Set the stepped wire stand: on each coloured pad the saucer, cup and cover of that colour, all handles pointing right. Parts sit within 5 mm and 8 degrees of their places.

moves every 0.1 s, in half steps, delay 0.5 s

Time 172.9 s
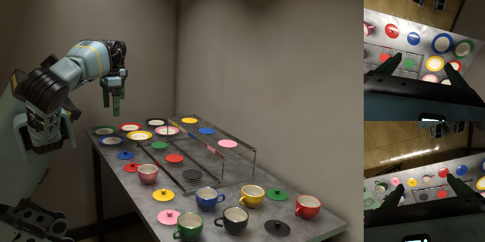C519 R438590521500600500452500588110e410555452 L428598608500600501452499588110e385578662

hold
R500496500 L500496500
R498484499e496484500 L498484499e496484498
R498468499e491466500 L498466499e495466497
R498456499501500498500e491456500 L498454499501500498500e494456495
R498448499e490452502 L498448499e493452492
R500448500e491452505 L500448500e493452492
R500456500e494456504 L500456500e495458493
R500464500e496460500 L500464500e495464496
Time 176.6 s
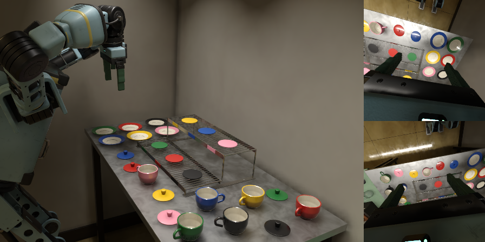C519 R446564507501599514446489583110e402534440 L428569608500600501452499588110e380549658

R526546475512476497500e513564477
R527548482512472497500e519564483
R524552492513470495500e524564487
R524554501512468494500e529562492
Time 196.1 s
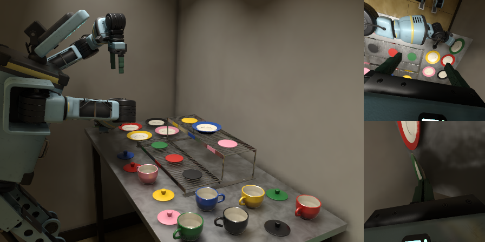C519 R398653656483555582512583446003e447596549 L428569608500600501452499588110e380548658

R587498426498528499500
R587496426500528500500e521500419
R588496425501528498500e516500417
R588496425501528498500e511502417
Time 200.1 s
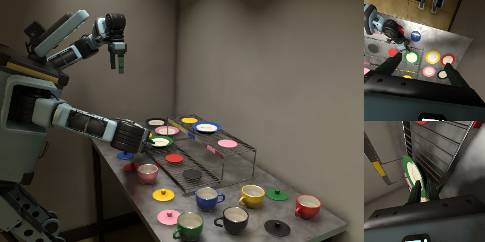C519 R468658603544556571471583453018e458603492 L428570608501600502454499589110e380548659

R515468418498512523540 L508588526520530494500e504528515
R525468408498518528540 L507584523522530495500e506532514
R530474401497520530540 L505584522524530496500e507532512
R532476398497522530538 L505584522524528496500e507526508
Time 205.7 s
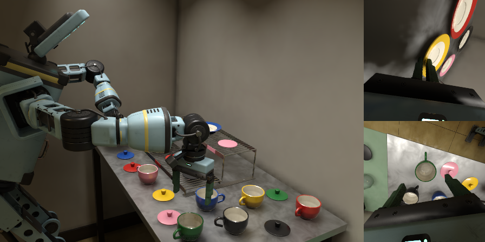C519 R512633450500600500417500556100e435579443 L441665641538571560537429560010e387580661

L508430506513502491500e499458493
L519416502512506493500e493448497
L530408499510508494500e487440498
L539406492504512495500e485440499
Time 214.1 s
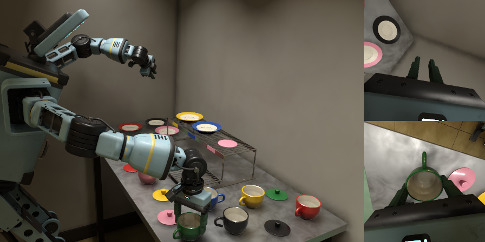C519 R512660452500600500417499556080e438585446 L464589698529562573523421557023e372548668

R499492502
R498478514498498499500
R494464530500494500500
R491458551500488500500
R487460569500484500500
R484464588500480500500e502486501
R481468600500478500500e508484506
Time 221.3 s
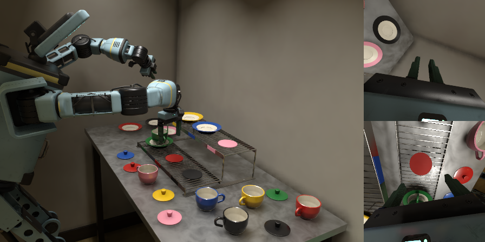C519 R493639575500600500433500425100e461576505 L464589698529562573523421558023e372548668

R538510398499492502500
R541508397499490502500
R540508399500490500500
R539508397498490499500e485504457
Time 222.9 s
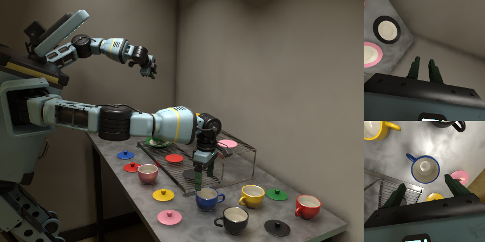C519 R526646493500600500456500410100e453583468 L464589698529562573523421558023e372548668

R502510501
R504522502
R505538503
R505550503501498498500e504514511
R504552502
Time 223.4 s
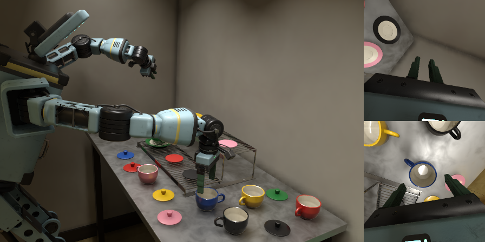C519 R526646491500600500457499410100e453583468 L464589698529562573523421558023e372548668

R500544500500500500460
R500532500500500500460
R500516500500500500460
R500508500500500500460
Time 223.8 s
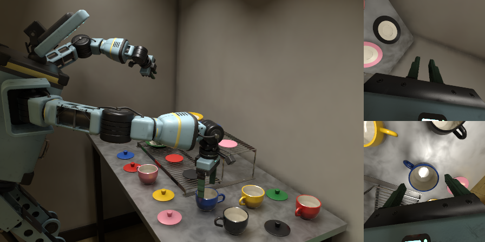C519 R527654492500600500457500410100e454586470 L464589698529562573523421558023e372548668

R500508500500500500490
R500508500500500500490
R500508500500500500490
hold
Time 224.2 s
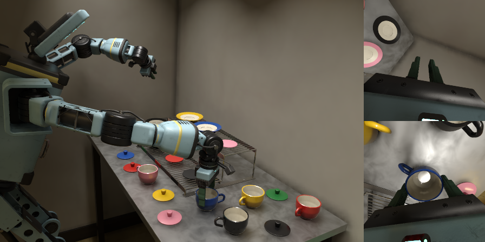C519 R527661491500600500457500410081e455588472 L464589698529562573523421558023e372548668

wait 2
R500500500
R499492502
R497474510500506500500
R493454519500512500500
R488440530500518500500
R485434540500526500500
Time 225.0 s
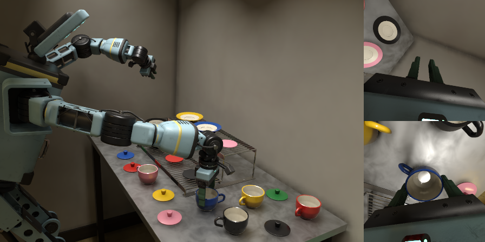C519 R527661491501600500457500410081e455588472 L464589698529562573523421558023e372548668

R482430551500532500500
R478430558500536500500e501462503
R478432560500538500500
R478432560502538501500
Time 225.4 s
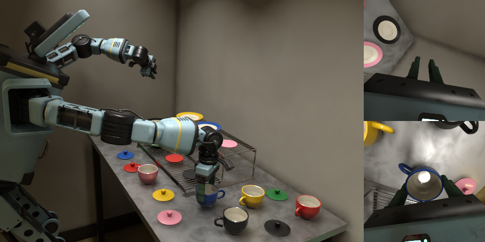C519 R526654494500600500451500413081e454585470 L464589698529562573523421557023e372548668

R479430561502538501500
R480432559500538500500
R481442553500532500500
R484452543500526500500
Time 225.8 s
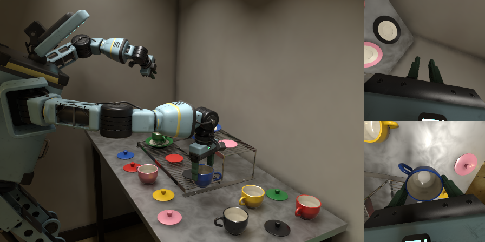C519 R522639506501600500431500427081e454577470 L465589698529562573523421558023e372548668

R489466528500520500500
R494478517500512500500
R497490507
hold
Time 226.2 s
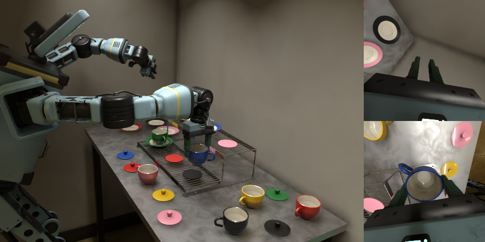C519 R517624519500600500414500450081e455572474 L464589698529562573523421558023e372548668

R500500500
hold
hold
B500498502
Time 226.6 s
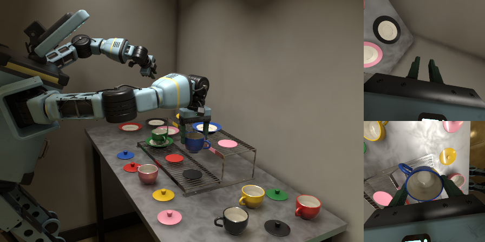C519 R515618524500600500408500461081e455570476 L464589698529562573523421558023e372548668

B501495504
B502491507
B502487510
B503484514
B503481516
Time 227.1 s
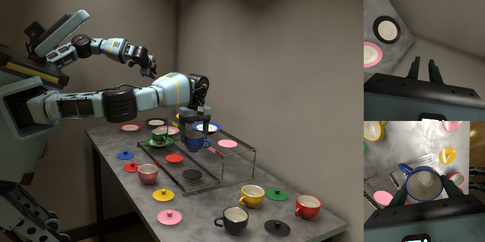C519 R515618524500600500408500461081e456570476 L464589698529562573523421558023e372548668

B504478519
B504475521
B505472523
B506470525
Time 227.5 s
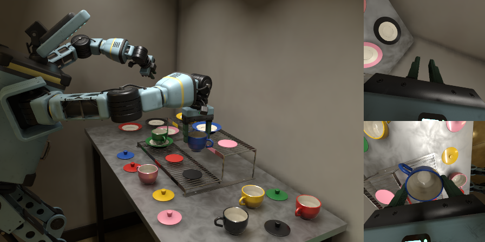C519 R519618526500600500409500458081e461570475 L463589698527562574521421558023e372548665

B506468527
B506466529
B507464531
B507463531
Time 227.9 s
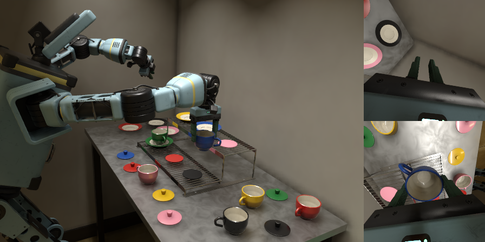C519 R527618529500600500412500452081e473570475 L461589697522562575517421559023e371548658

B507463531
B507462532
B507462533
B507462532
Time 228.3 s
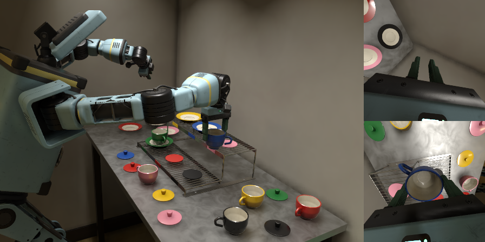C519 R538618534500600500417500445081e489570476 L457589696515562577512421561023e372548650

B508463531
B507464531
B507465530
B506466529
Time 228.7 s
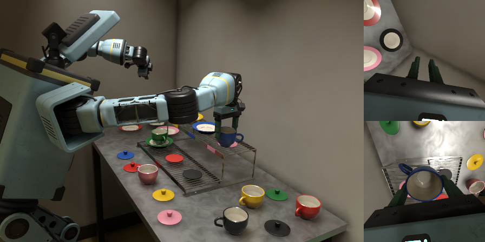C519 R550618541500600500423500437081e507570478 L454589694508562578506421562023e373548640

B506468527
B505471525
B505473522
B505476520
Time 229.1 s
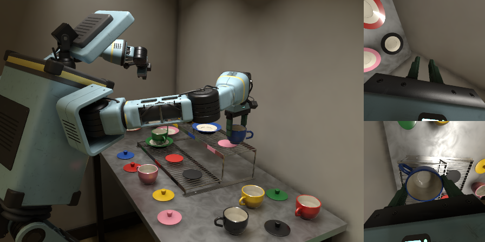C519 R561618549500600500429500430081e524570482 L450589692500562579500421562023e375548630

B504479518
B503482516
B502485513
B502488510
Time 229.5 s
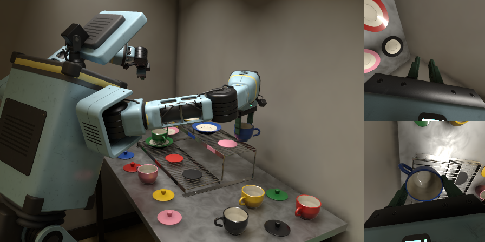C519 R569618556500600500435500424081e537570487 L448589690494562578495421562023e378548623

B501492507
B501496503
hold
hold
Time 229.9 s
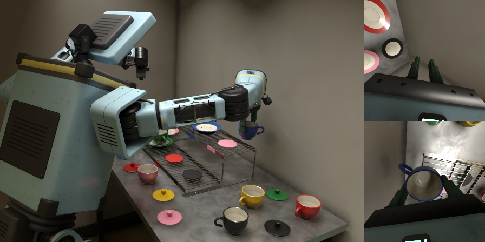C519 R574618561500600500438500421081e545570490 L446589689490562578492421561023e379548618

hold
hold
hold
R496498505500504500500
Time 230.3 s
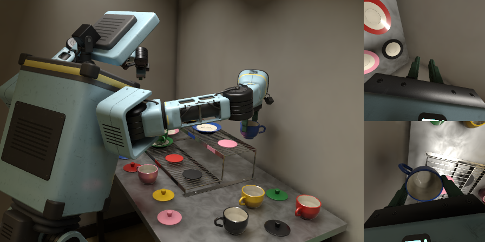C519 R576618563500600500439500420081e548570491 L446589689489562578491421561023e380548617

R489496508500508500500
R481494517500514500500
R473494525500520500500
R463492531500526500500
R458490537500532500500
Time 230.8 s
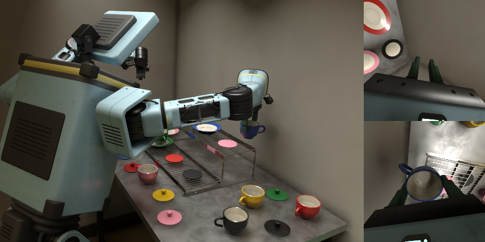C519 R575618563500600500439500421081e548570491 L446589689489562578491421561023e380548617

R453490542500536500500
R450490543500538500500e490490531
R450490543501538498500e489488532
R450488543503538499500e488484534
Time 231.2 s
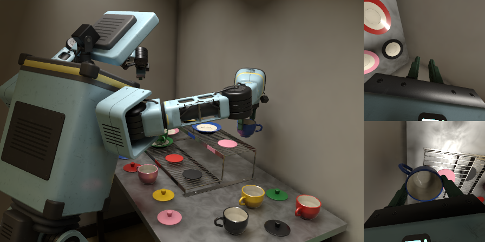C519 R571617567500600500430500429081e547569495 L446589689489562578491421561023e380548617

R450488543502538501500
R450490543500538500500
R450492543500538500500
R450492543500538500500
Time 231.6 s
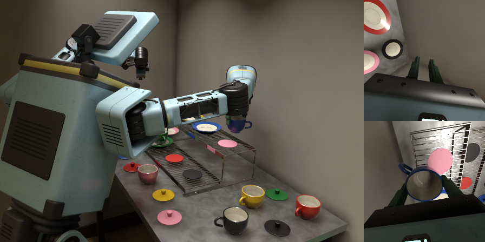C519 R560615576500600499413500451081e545568502 L446589689489562578491421561023e380548617

R451494541500536500500
R454494540502534501500
R462496533502530501500e482490527
R470498525500524500500
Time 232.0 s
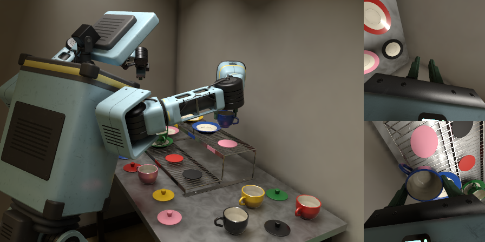C519 R549613585500600500402500478081e541565510 L446589689489562578491421561023e380548617

R481498517500516500500
R488498512500510500500
R495498506
R497498501
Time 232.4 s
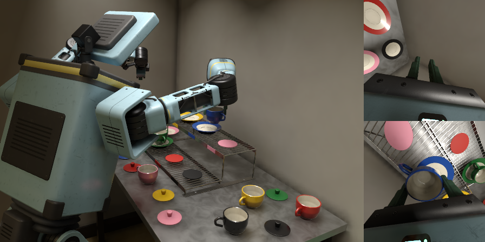C519 R539612594500600500400500505081e537564518 L446589689489562578491421561023e380548617

hold
hold
R500506500
R497512501
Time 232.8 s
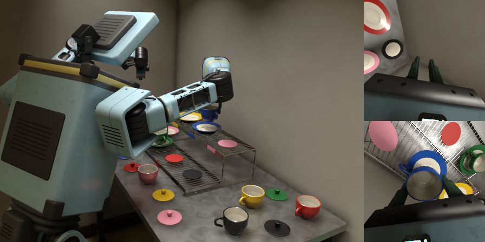C519 R535612597500600500401500516081e535563521 L446589689489562578491421561023e380548617

R496522503
R496526503
R496532503
R497532501
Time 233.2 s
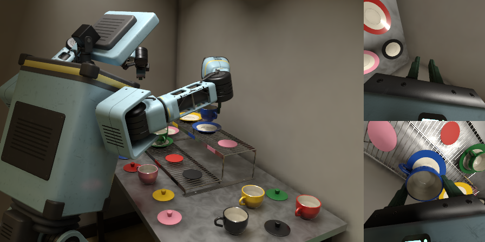C519 R535612597500600500401500516081e535564521 L446589689489562578491421561023e380548617

R498526499
R500518500
R500510500
R500506500501500498522
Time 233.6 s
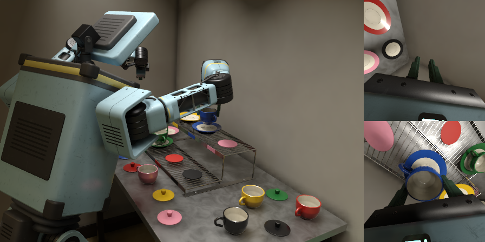C519 R534617598500600500401500516081e536567521 L446589689489562578491421561023e380548617

hold
R500502500
hold
hold
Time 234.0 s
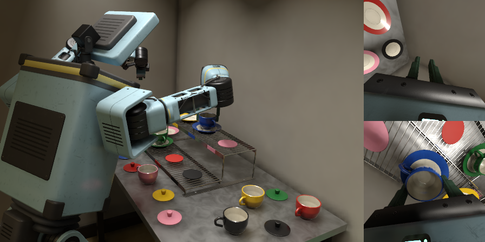C519 R534623598500600500401500516081e536569521 L446589689489562578491421561023e380548617

hold
R500492500 L495510496500502500500
R500480500 L492524489500504500500
R501464498e496478498 L484542483500508500500
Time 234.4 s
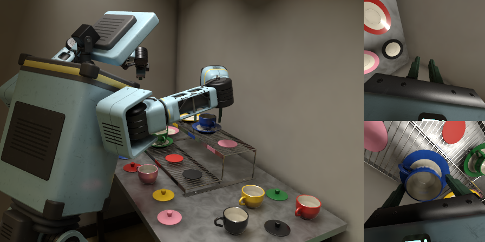C519 R534623598500600500401500516103e536569521 L446589689489562578491421561023e380548617

R503454493499500502500e497474492 L476562475498512499500
R512450479e504476482 L469580467498516499500
R525456466499502502460e512480470 L465590461500518500500
R542474445500502500460 L465594458500520500500e439540521
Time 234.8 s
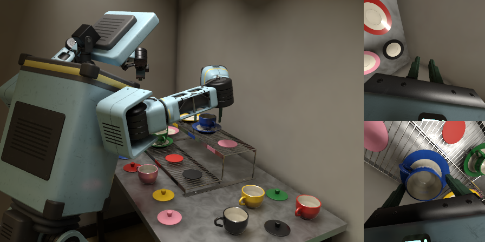C519 R534621598500600500401500516103e536568521 L445592688490562578492421561023e378548618

R554488430500502500460 L465594458498520499500e440554522
R561506420500502500461 L465596458498520499500e445554518
R562518417 L465594461500518500500
R563524415 L465592461502518501500e450564511
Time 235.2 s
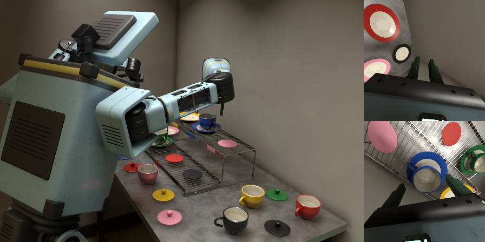C519 R537611594499600500401500517094e537563517 L439608681499562578499422562023e367552621

R564532413 L465596458502518501500e446576510
R563530415497502501500 L468582465500516500500e452568503
R563528415 L475564473500514500500
R563534415 L481550480500510500500
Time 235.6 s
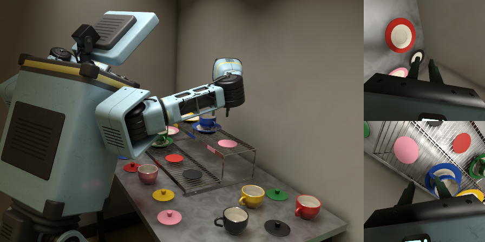C519 R549611577500600501402500518040e544564500 L431628672511562577508422562023e354562625

R565534416 L489532486500506500500
R565532416500502500500 L495514493500504500500
R563532415 L496506498
R562532417
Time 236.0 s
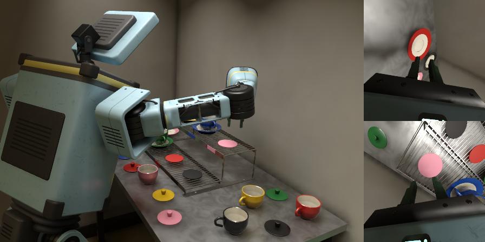C519 R564618559500600500402500519040e548569483 L424647664521562576516422560023e344577626

R562534417e495512451
R561534419500502500500e491510454
R561534420e493512463
R552532430
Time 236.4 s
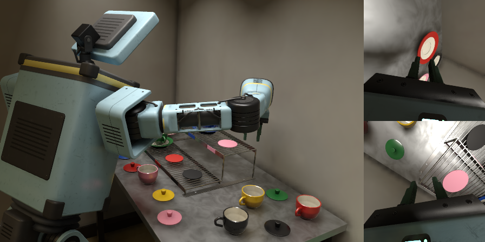C519 R578625540499600500402499520040e549575469 L423651662523562575518421559023e342579626

R541528442
R530518461
R518510476
R510504489
